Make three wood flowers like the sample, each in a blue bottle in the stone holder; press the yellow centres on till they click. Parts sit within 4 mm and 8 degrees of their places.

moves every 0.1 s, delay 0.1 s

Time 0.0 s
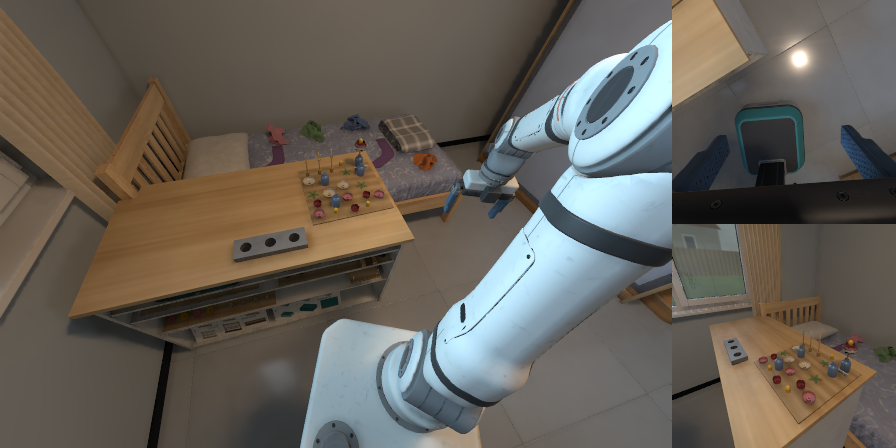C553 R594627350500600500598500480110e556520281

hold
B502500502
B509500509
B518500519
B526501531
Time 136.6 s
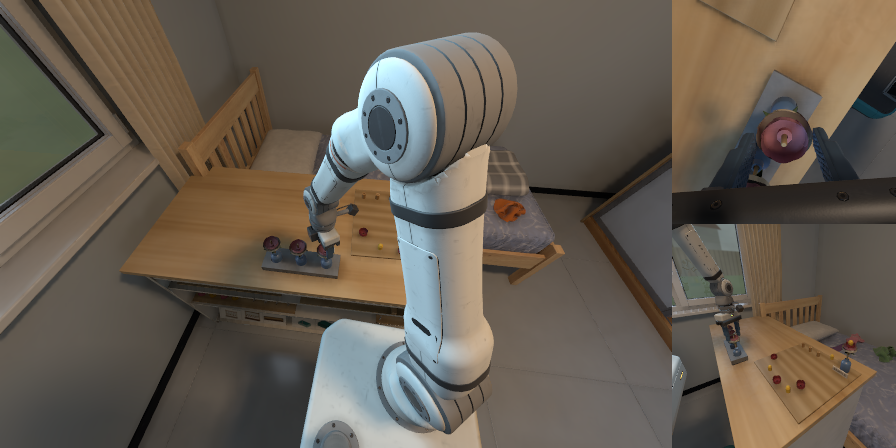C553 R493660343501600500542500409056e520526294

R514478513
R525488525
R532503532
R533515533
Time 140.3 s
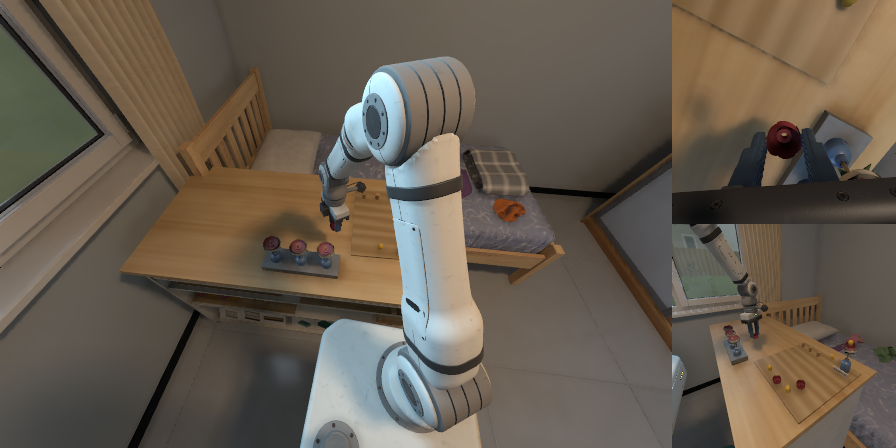C553 R496660366500600500542500409034e520533308

R453478484
R453479484
R453481483
R452483482
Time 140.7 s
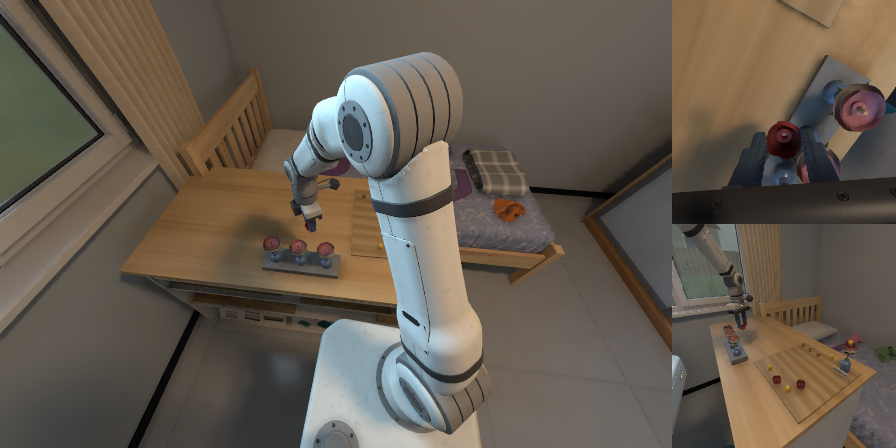C553 R475651359500600500542500409034e512531301

R451487482
R452492483
R461502486
R474510490
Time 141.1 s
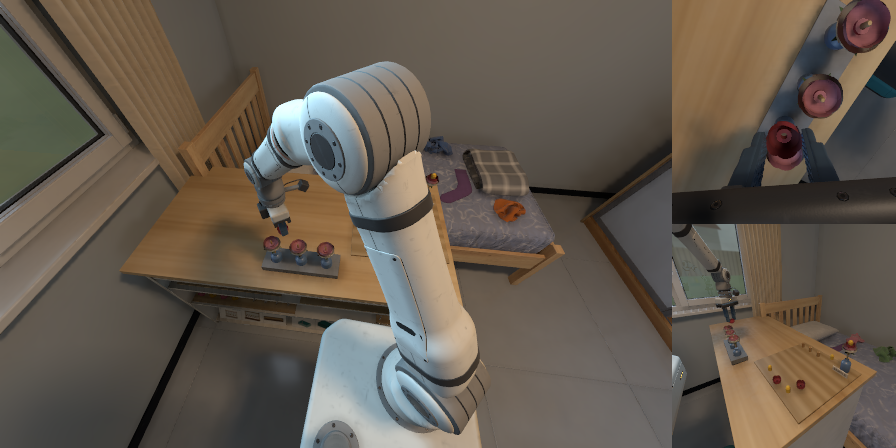C553 R456648353501600500542499409034e504533297

R487509496
hold
hold
hold
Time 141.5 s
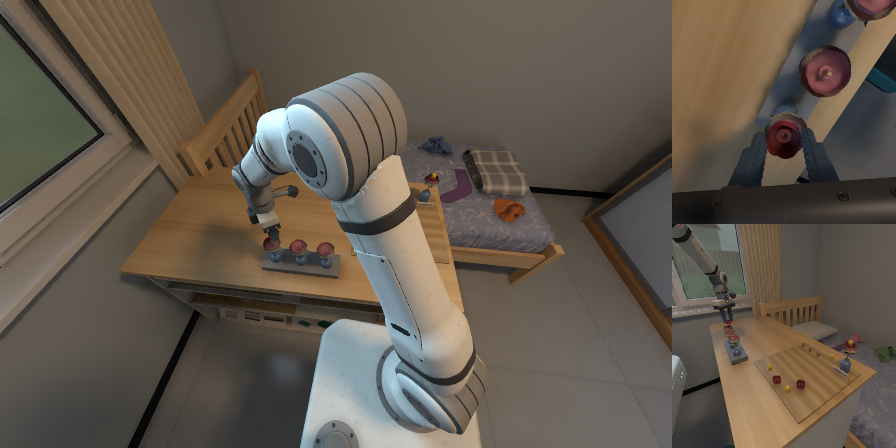C553 R453650352500600500542500409034e502535298

hold
R497502498
R494504496
R491506495
R491506495
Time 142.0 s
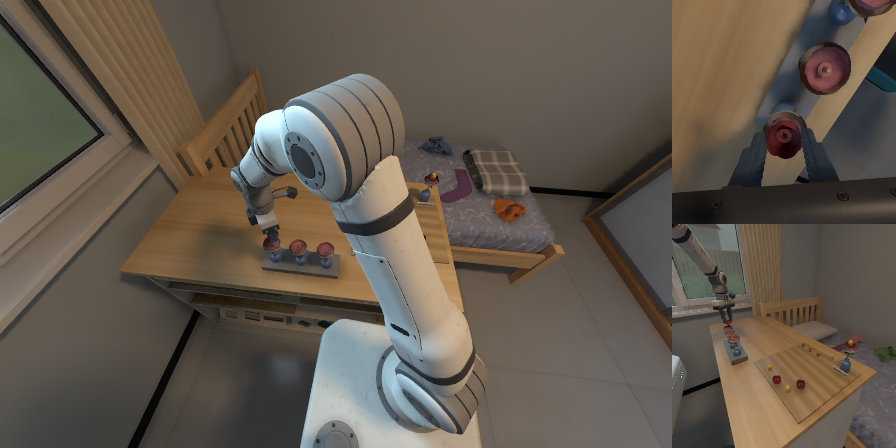C553 R451651350500600500542500409034e500535298

R494506497
R498506499
R500506500
R500505500
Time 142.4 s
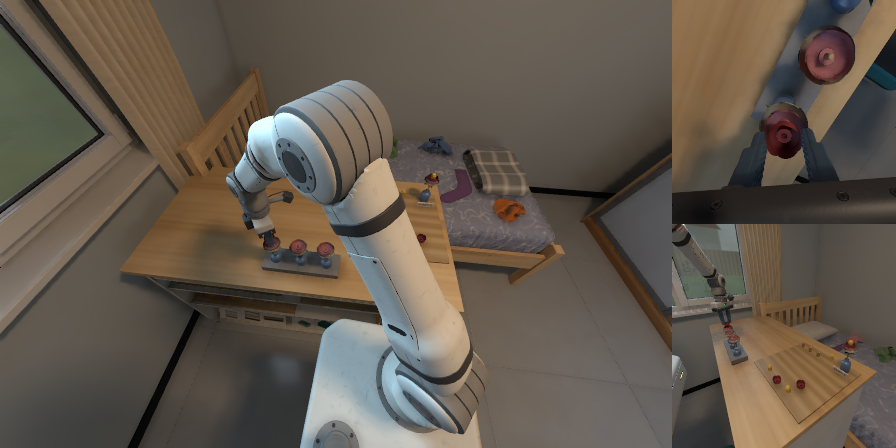C553 R449654349500600500542500409034e499537299

hold
R500501499
hold
hold
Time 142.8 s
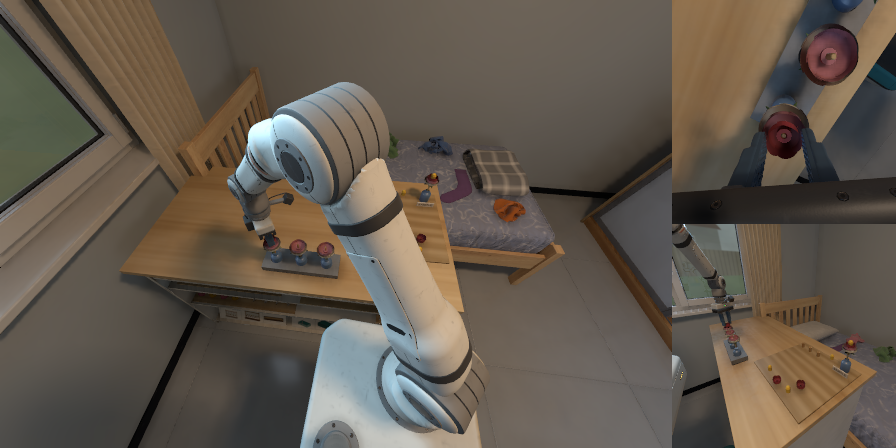C553 R449655349500600500542500409034e498537299

R500500500
R500504500
R500507500500500500511
R500506500
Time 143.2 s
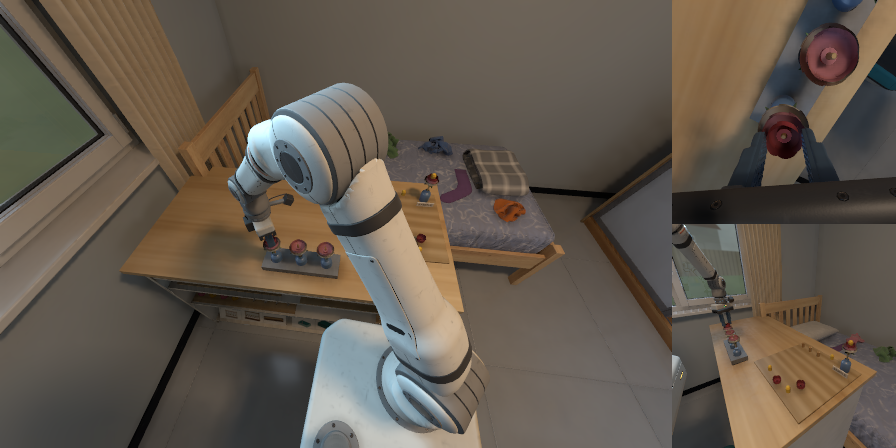C553 R449657349500600500542500409036e498538300

R500503500
hold
hold
hold
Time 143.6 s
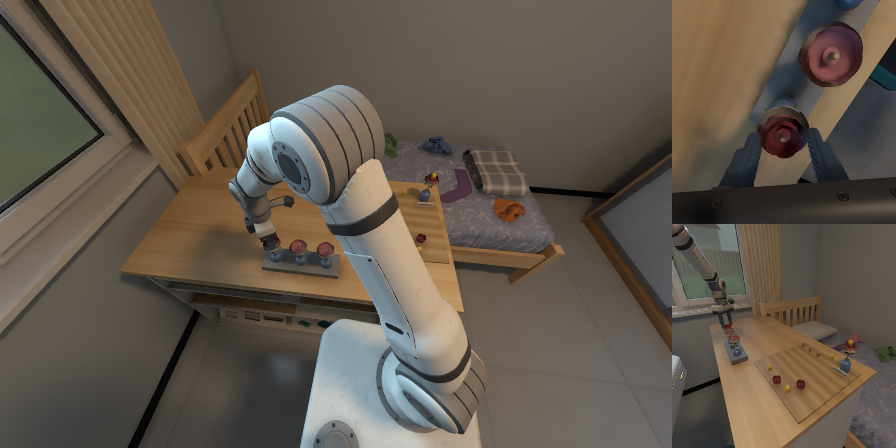C553 R449658349500600500542500409045e497538300

hold
hold
R504488500
R510477501500500500505
R526476502
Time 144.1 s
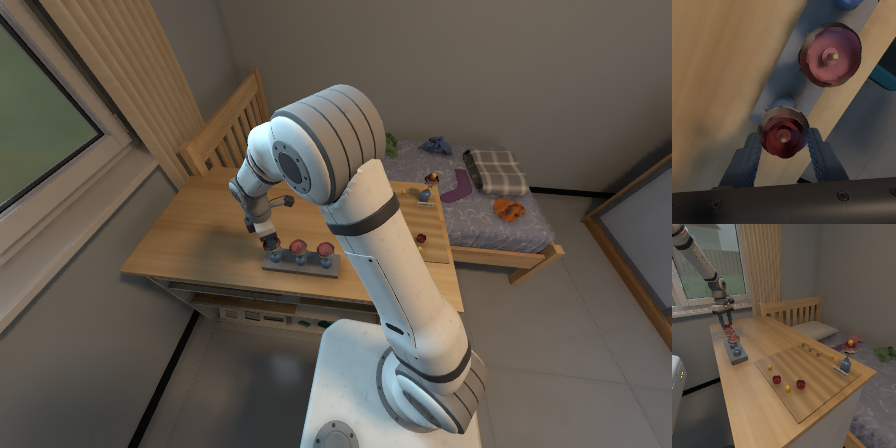C553 R450654349500600500542500409045e500535298

R541483503
R550492505
R553498504
R553503504
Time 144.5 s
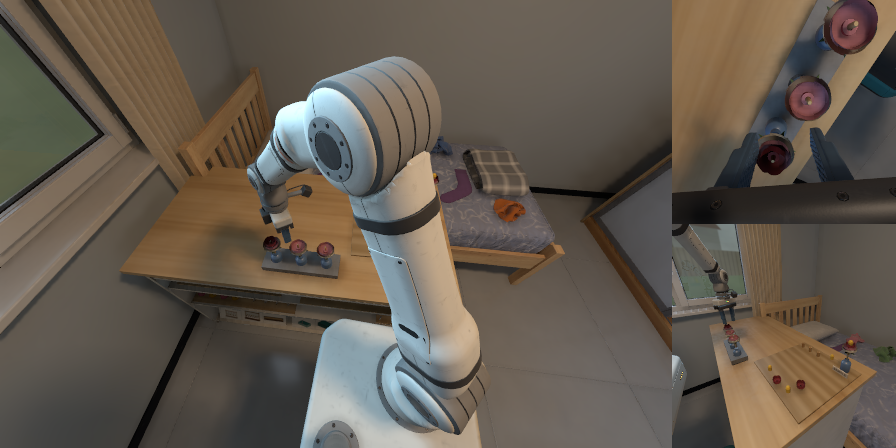C553 R467649351500600500542500409050e512529295

R553505504
R553507504
R553509504
R553510504
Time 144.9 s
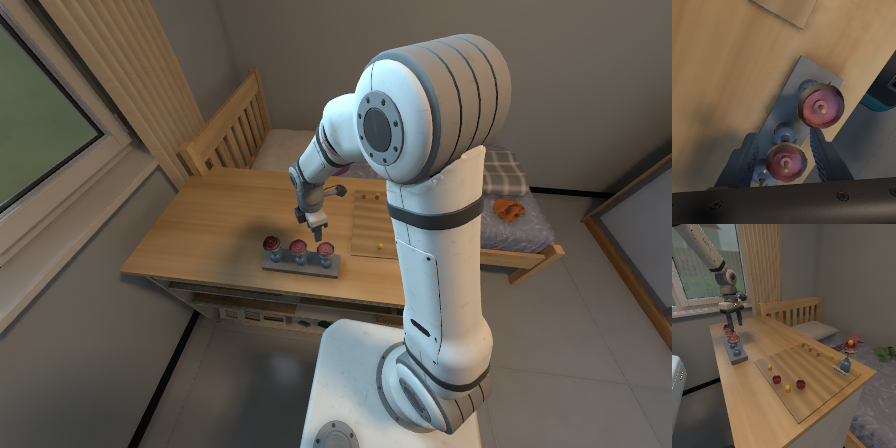C553 R490651352499600500542500409050e522526295

R552511504
R552512504
R552513504
R551514504
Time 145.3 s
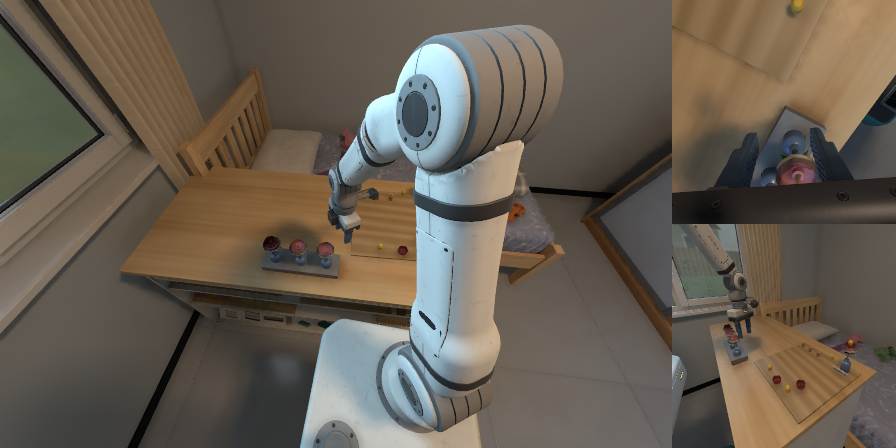C553 R512656353499600500542500409050e530526298

R551515504
R551517504
R551518504
R550520504
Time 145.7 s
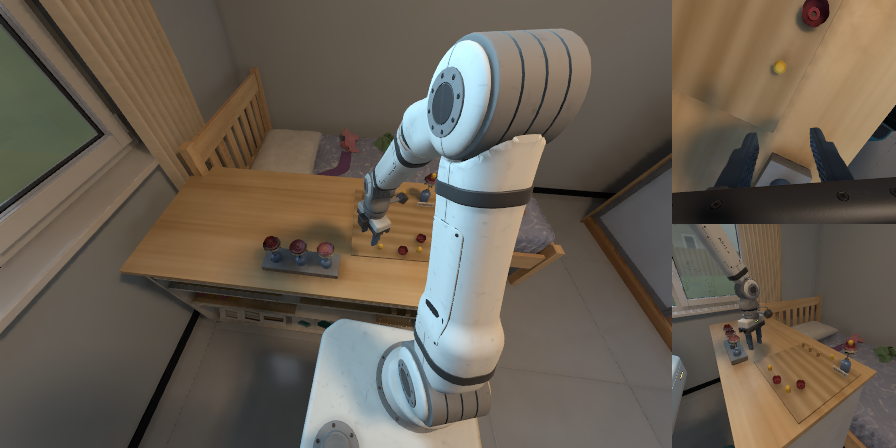C553 R534663354499600500542500409050e539528303

R549521504
R548523504
R545526504
R534526503
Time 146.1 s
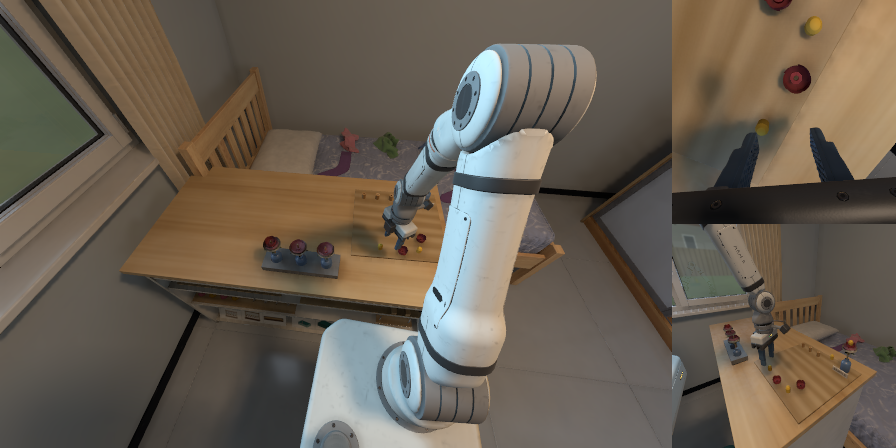C553 R554672355499600500541500409050e550533312

R522524502
R510515501
hold
hold
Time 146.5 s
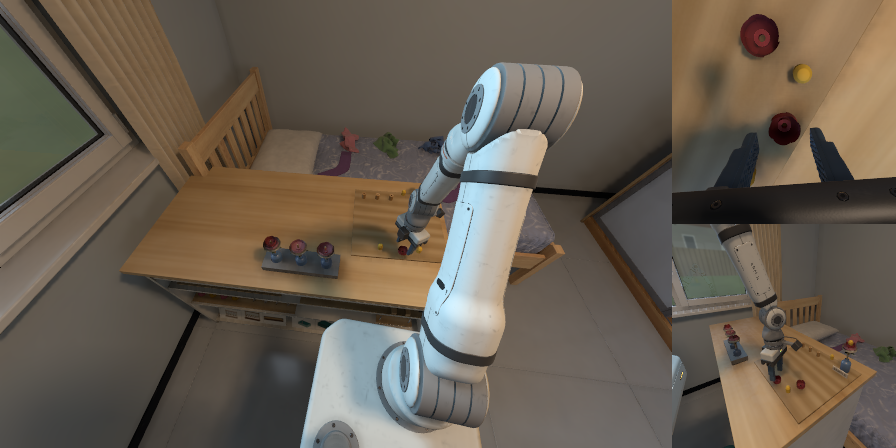C553 R563680355500600500542500409050e555538316

R500499500
R500501500
R500509500
R500516500500500500460
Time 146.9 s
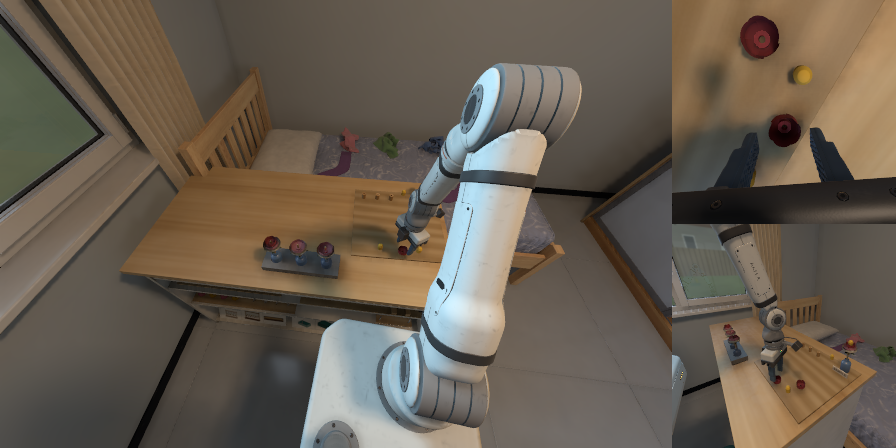C553 R563680356500600500541500409050e555538317

R500514500500500500460
R500507500500500500460
R500502499500500500462
hold
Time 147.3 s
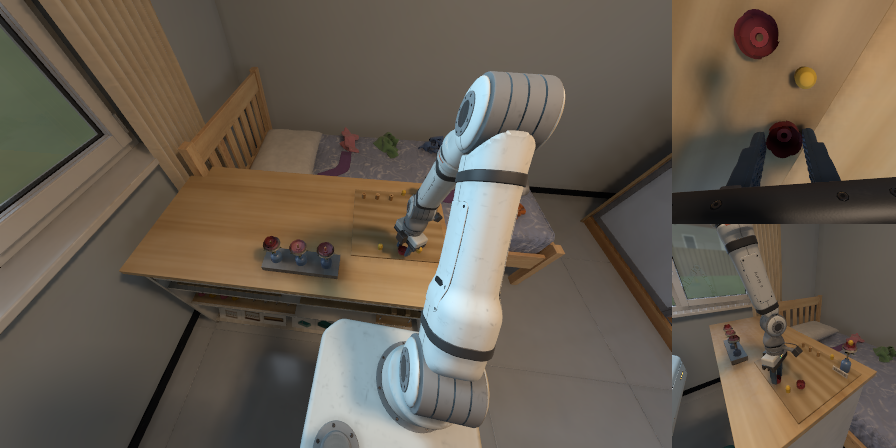C553 R563685356500600500541500409035e555541321

hold
hold
hold
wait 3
R498489499
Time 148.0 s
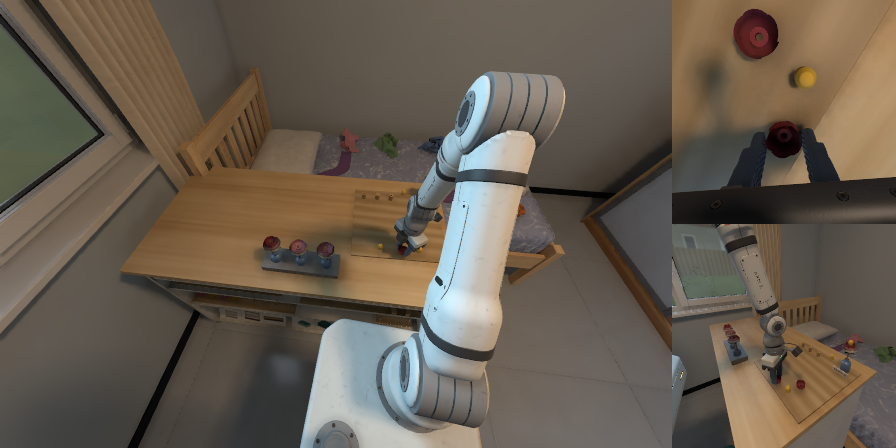C553 R563685356500600500541500409035e555541321

R494475499
R483465498
R470463496
R461465496
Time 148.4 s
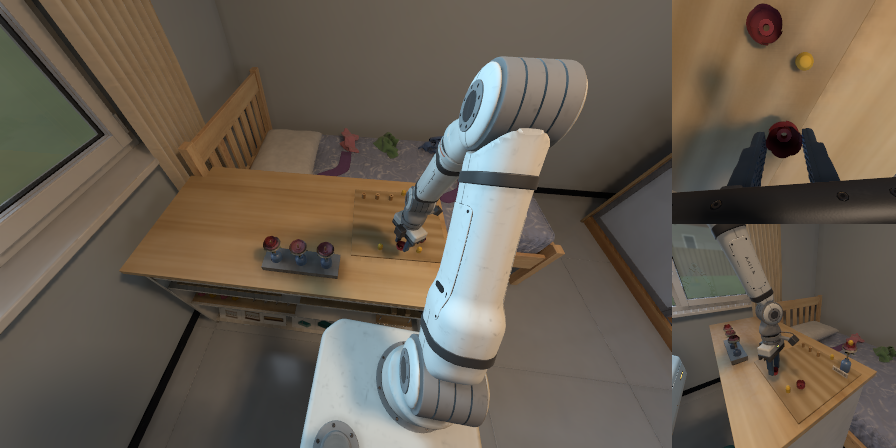C553 R556673355500600500541500409035e549533311

R456469496
R454473495
R452475495
R451477494
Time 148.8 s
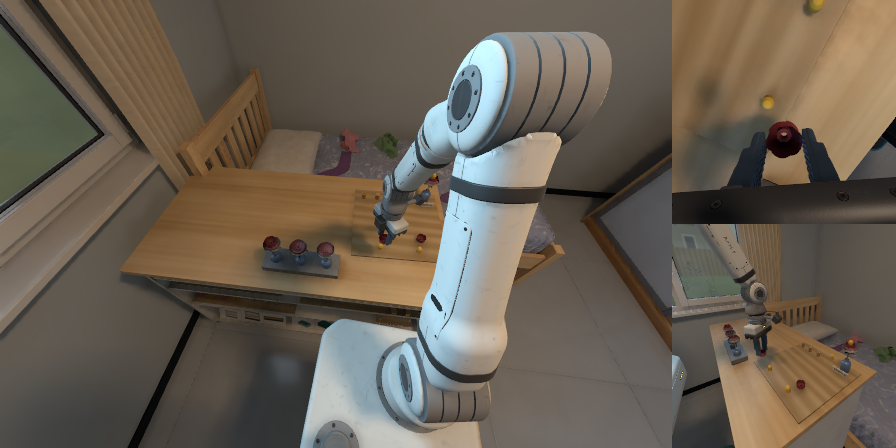C553 R536660353501600500541500409035e539526300

R450479494
R450481495
R449482495
R448484495
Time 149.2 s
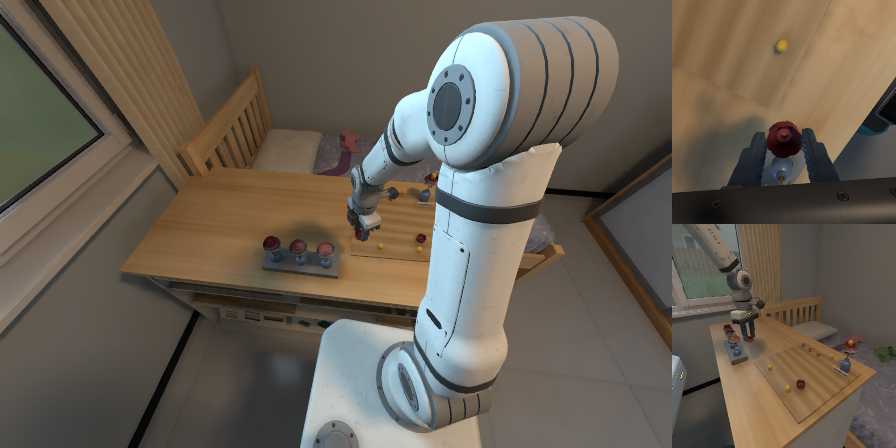C553 R515652351501600500541500409035e531523293

R448486495
R447488495
R447490494
R446494494
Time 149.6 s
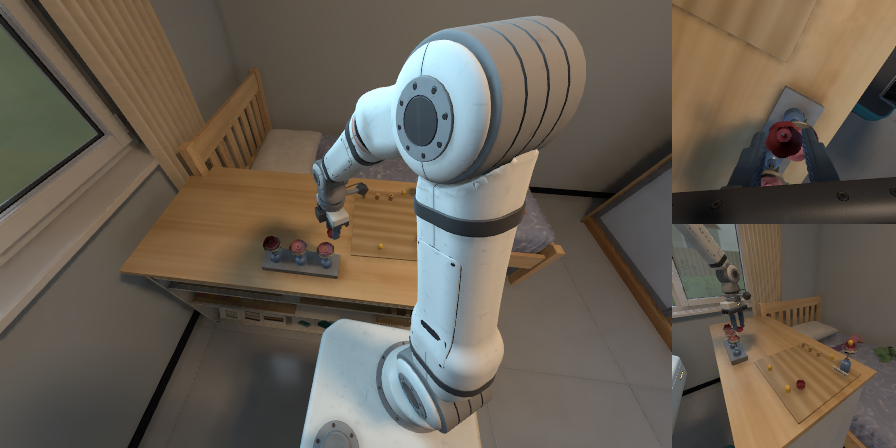C553 R493647349501600500542499409035e523524290

R448499495
R459508496
R473513498
R487511499
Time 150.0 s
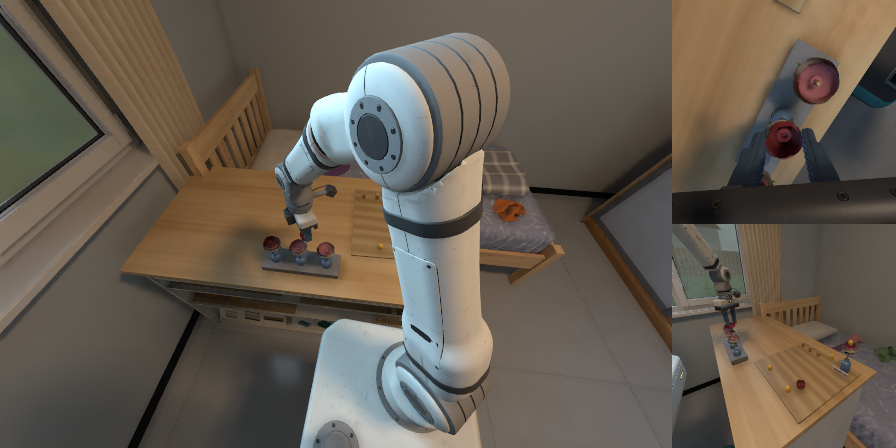C553 R476649348501600500542499409035e515527293

hold
hold
hold
R496502498
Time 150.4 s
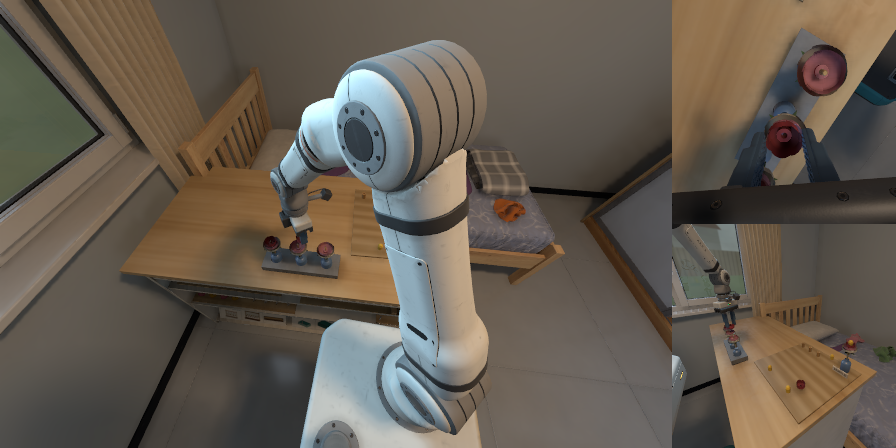C553 R475650348500600500542500409035e514527293

R493504496
R491505495
R491506495
R494506497
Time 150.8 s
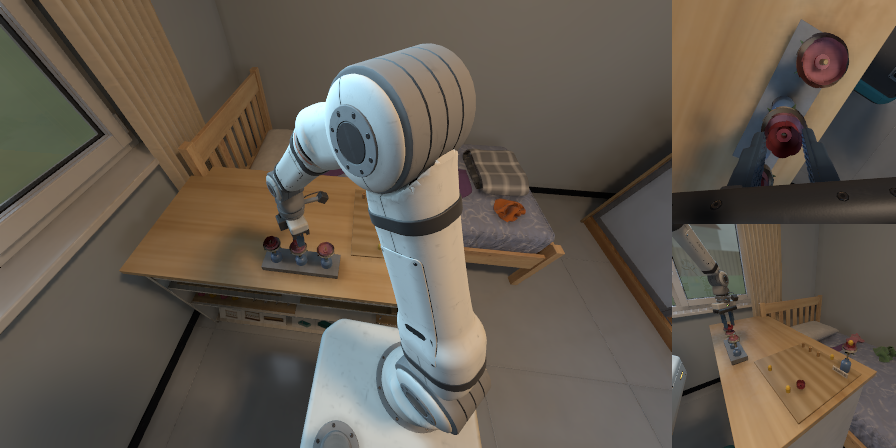C553 R471652346500600500541500409035e511528294

R498506499
R501505500
R501505500
R500503500
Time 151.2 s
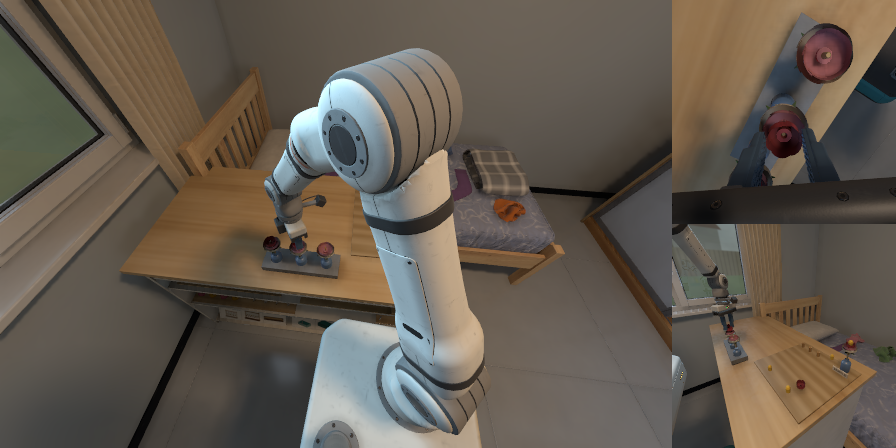C553 R471654346500600500542500409035e510529295

hold
hold
R500501500
R500504500
R500507500500500500511
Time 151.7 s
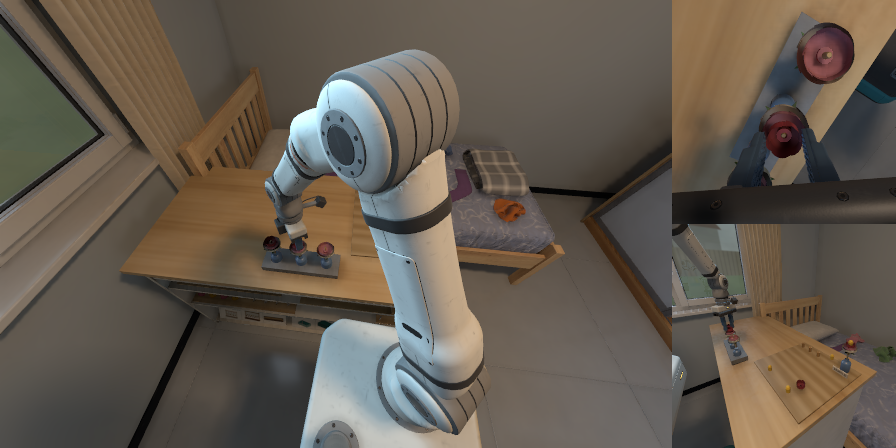C553 R471655346500600500542500409035e510530295

R500506500
R500503500
hold
hold
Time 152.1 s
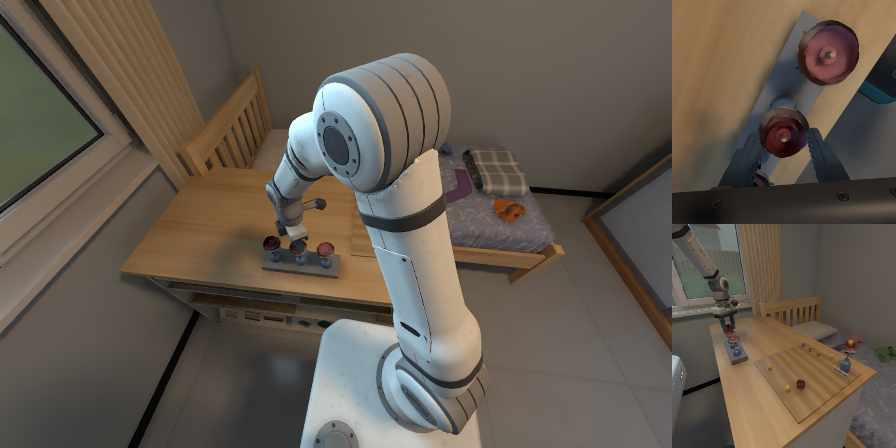C553 R471657346500600500541500409046e509530296

hold
hold
hold
R504489500
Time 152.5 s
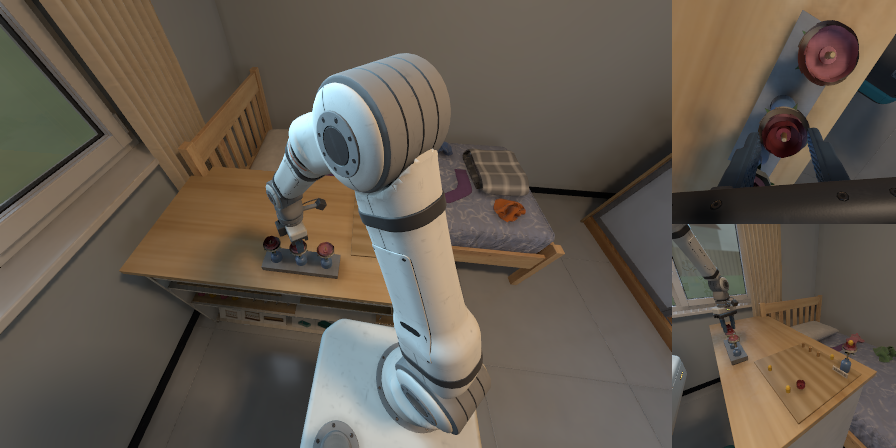C553 R471657346500600500541500409046e509530296

R510479502500500500504
R526479506
R541487509
R549496512
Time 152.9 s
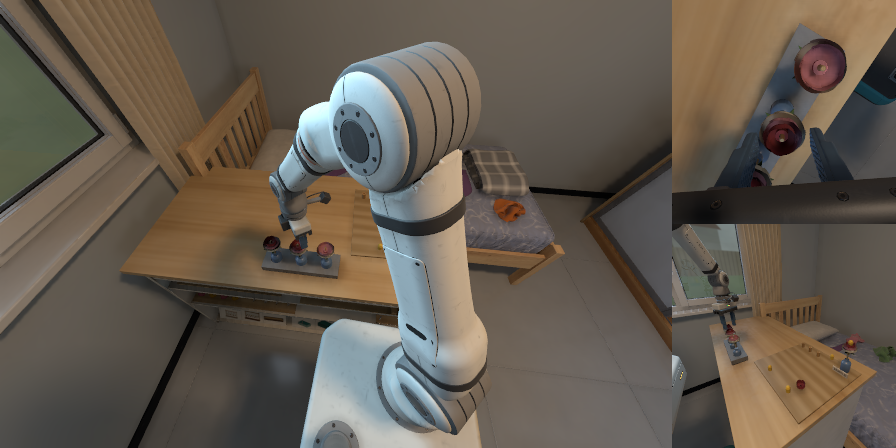C553 R479650347500600500542500409050e517526293

R551502512
R551506511
R551509511
R551510512
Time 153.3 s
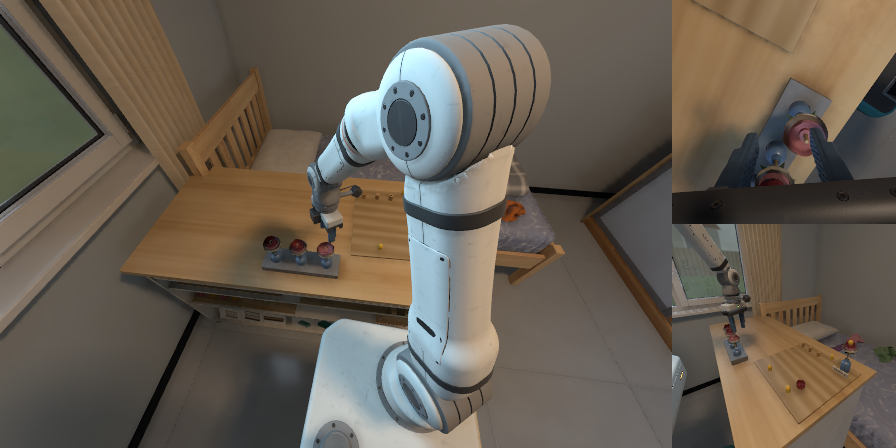C553 R500651352499600500541500409050e526525294

R551511511
R550512511
R550514511
R550515512
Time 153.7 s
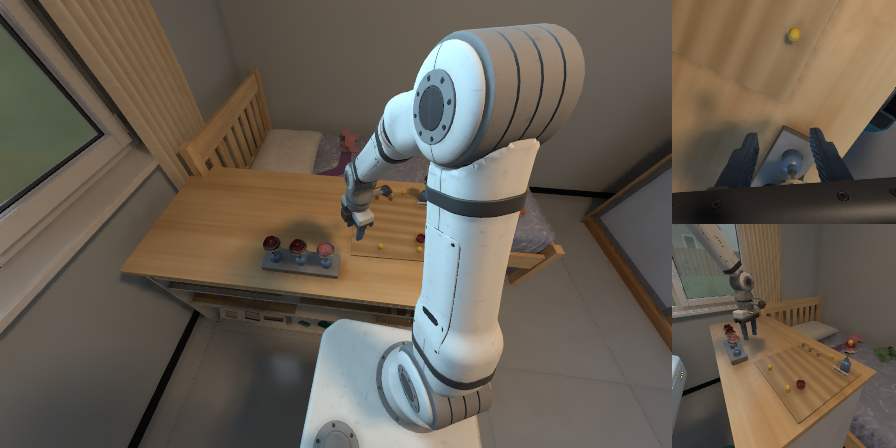C553 R521656356499600500541500409050e534526300

R550515512
R549515511
R549516511
R549517511
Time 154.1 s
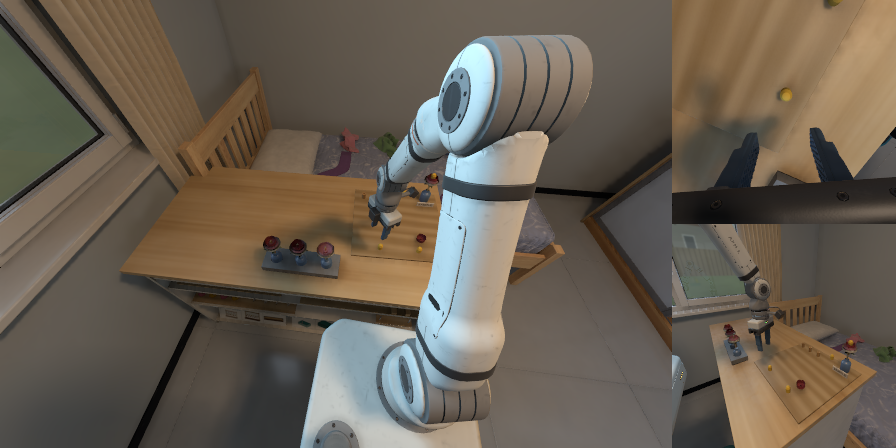C553 R542662360499600500541500409050e544530307

R549518512
R548518511
R548519511
R548520511
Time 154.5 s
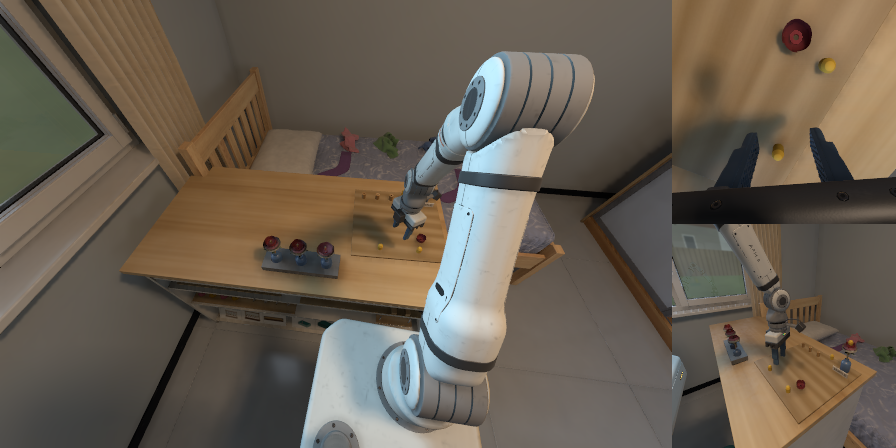C553 R563670365499600500541500409050e555536314

R545520510
R537519508
R526517506
R513511503
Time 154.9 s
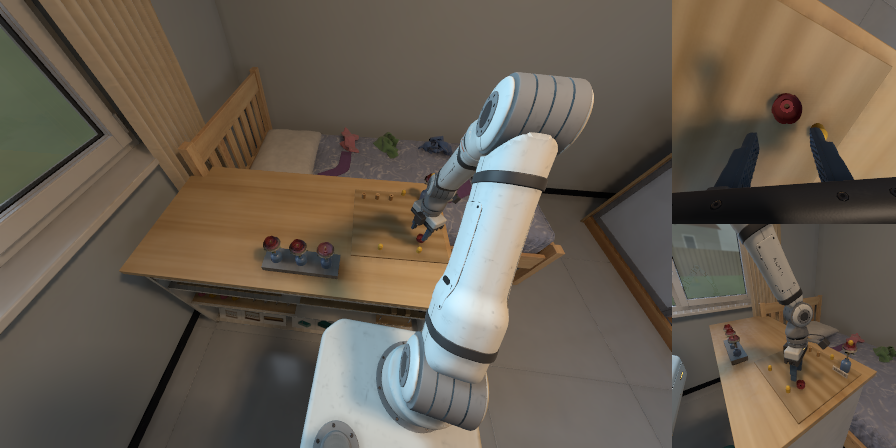C553 R581678368499600500541500409050e565543320

R504504501
hold
hold
R500508500
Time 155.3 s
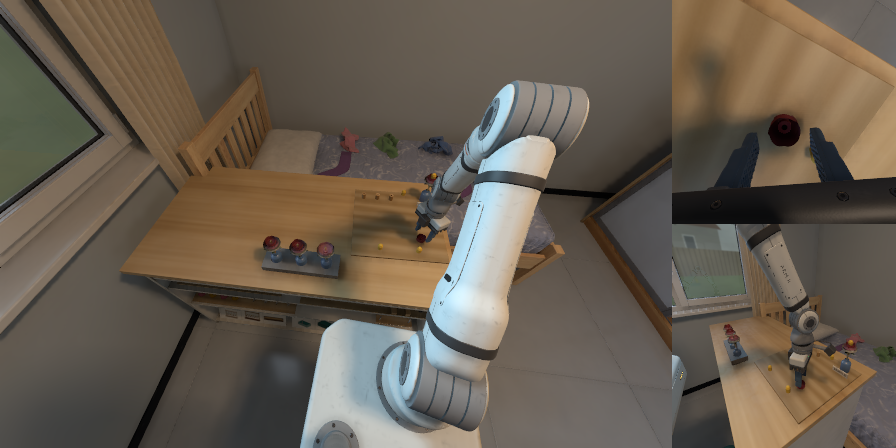C553 R583680369500600500541500409050e566544321

R500516500500500500460
R500515500500500500460
R500508500500500500460
hold
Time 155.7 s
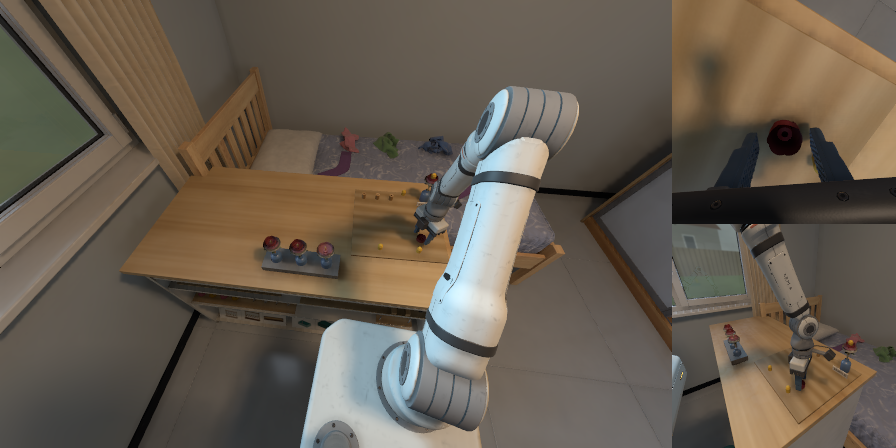C553 R583685369500600500541500409045e567548324

R500500499500500500460
hold
hold
hold
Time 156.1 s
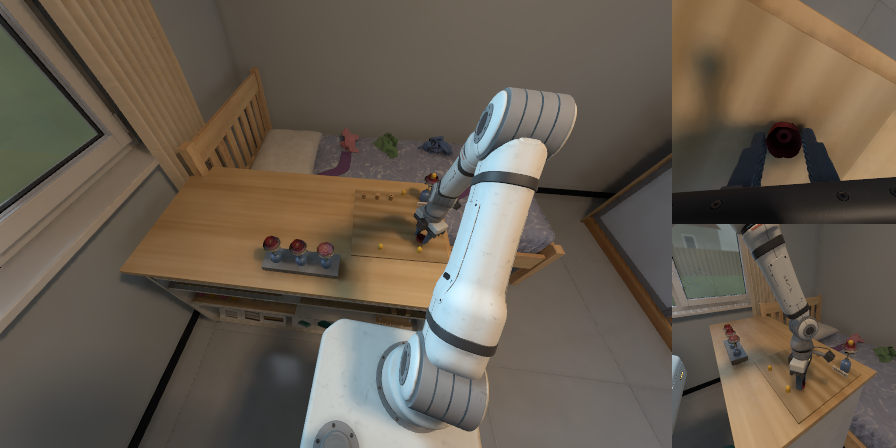C553 R583686369500600500541500409035e567548324

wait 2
R499488500
R496475499
R482469495
R467470490
